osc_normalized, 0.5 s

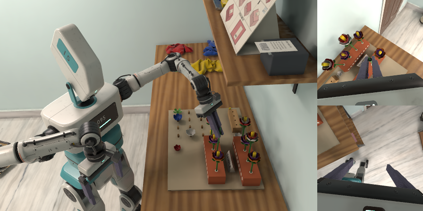R 384 -217 341, 0 0 -100, 0 -100 0, 128. L 564 314 259, 46 -8 -88, -18 -98 0, 13. Base. Camera 945 -559 1164, -50 61 -61, 80 59 -8

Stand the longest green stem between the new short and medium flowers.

[0.000, 0.000, 0.000, 0.000, 0.000, 0.000, -1.00, -0.025, 0.006, -0.027, 0.000, 0.000, 0.000, 0.86, 0.000, 0.000, 0.000]
